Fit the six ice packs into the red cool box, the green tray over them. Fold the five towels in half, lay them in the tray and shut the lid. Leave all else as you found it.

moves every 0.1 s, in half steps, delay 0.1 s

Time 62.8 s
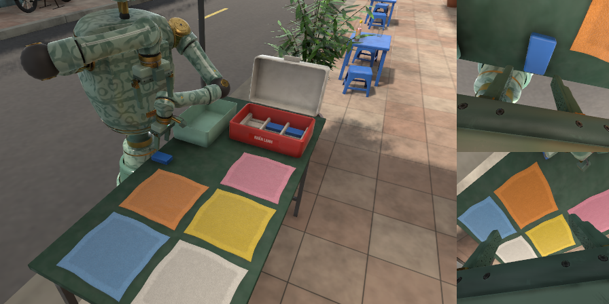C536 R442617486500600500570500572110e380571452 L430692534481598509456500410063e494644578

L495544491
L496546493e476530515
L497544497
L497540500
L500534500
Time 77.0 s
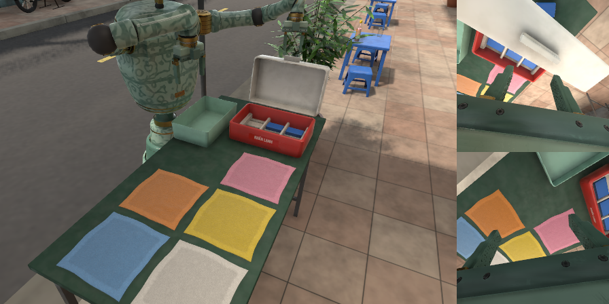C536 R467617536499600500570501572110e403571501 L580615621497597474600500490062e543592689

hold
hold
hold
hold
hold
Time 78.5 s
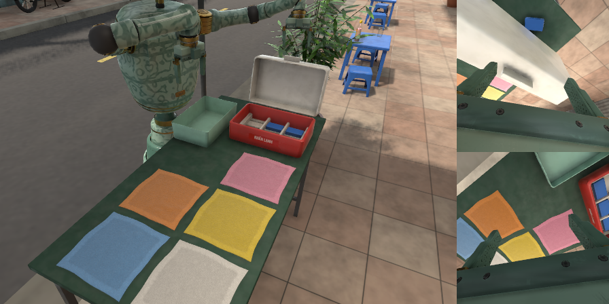C536 R467617537500600500570500572110e404571503 L589617645500594466600500499110e537592704

L518550557489490500500
L508574531487492498500
L498586510487494498500
L492590500487494498500
L489592494487494498500
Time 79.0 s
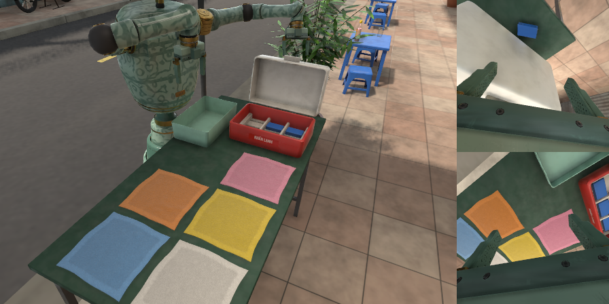C536 R467617537500600500570500572110e404571503 L592634655503590456600500507110e529592715

L489592494487494498500
L489592491486496500500
L489592491486496500500
L489592488487496498500
L488588487487496498500
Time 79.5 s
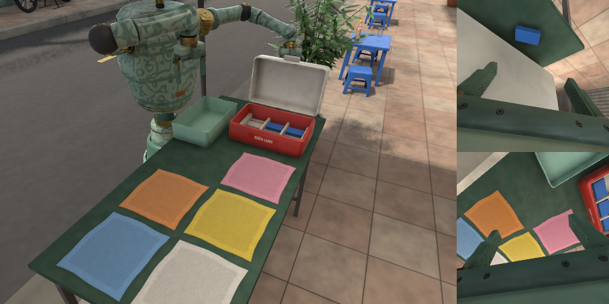C536 R467617537500600500570500572110e404571503 L589659653506584446599500512110e526592718

L488580484484498498500
L489572483486500497500
L491562484489500497500
L490552487490500498500
L492542491492500500500
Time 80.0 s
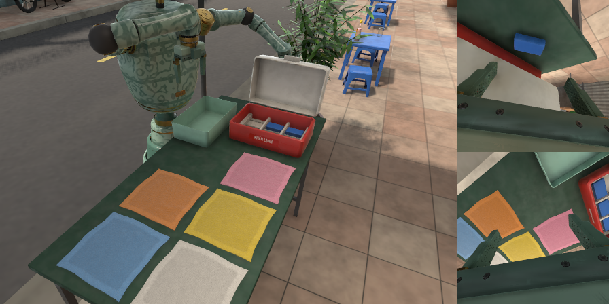C536 R467617537500600500570500572110e404571503 L586679649508577436599500513110e529597715

L493532493494500500500
L496518496
hold
hold
L499510487496500498500
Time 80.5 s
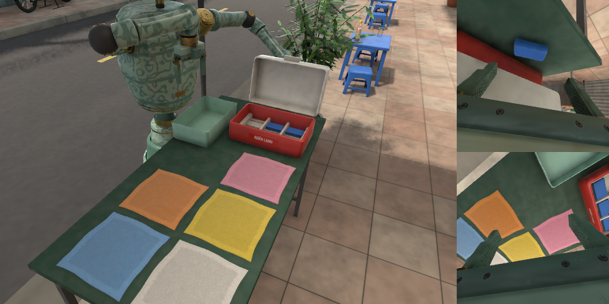C536 R467617537500600500570500572110e404571503 L585685648508574434599500513110e530600713

L501526475493500498500
L499538467492500500500
L499542467492500500500
L499544467490500498500
L501542463492500497500
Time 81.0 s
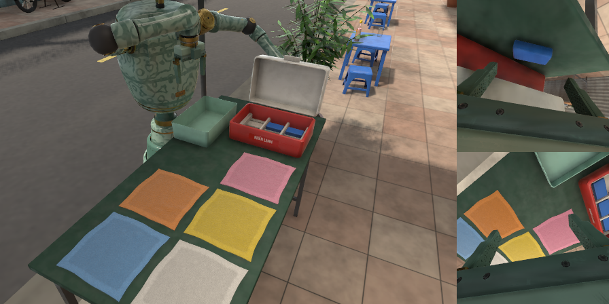C536 R467617537500600500570500572110e404571503 L586693641509570429599501513110e532609709

L500542465492500497500e495558477
L502538465493498498500e494558476
L501538469494498500500e491554476
L502532470e495546474
L502526476499500499500e495538477
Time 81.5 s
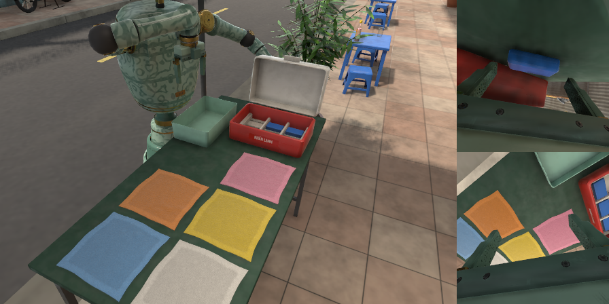C536 R467617537500600500570500572110e404571503 L586704631510565424599500513110e530624703

L503520480e495532480
L502512490
hold
hold
hold
L499498501500500500493
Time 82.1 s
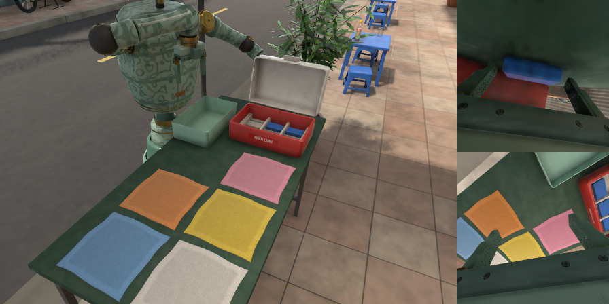C536 R467617537500600500570500572110e404571503 L586708628510564424599500513110e529631699

hold
L500500500500500500493
L500500500500500500493
L499498499500500500493
L500498500500500500493
